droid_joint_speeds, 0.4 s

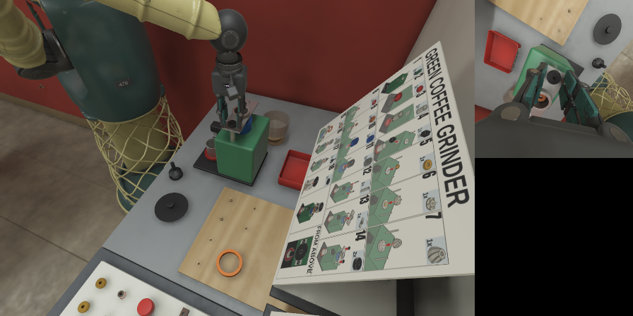R joints 135 1 55 94 -41 -63 111, 653 198 1043, 0 0 -100, -70 -72 -1, 33. Torso joints 560. Camera 1130 -86 1491, -56 35 -75, 55 84 -2

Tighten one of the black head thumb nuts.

[-0.26, 0.16, 0.32, 0.00, -0.38, -0.23, -1.63, 0.70, 0.001]
